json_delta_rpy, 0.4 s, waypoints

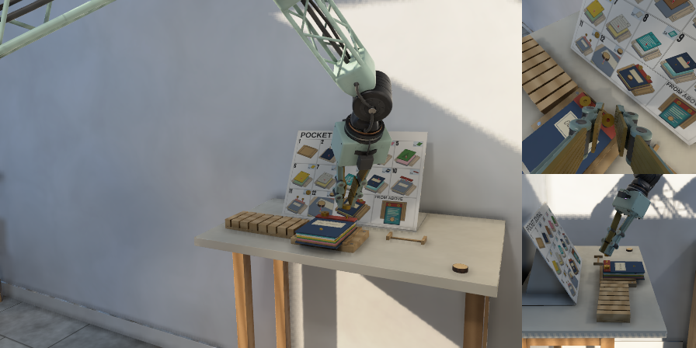R 1000 -331 112, 46 34 -82, 60 -80 1, 20. Base. Camera -139 -732 423, 85 50 -19, 50 -87 -4

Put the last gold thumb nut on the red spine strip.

{"arm": {"position": {"x": 0.0, "y": -0.9, "z": -9.6}, "rotation": {"roll": 0.0, "pitch": 0.0, "yaw": -0.1}, "grip": 0.00}, "base": {"forward": -0.2, "left": 0.0, "turn_left": 0.0}}
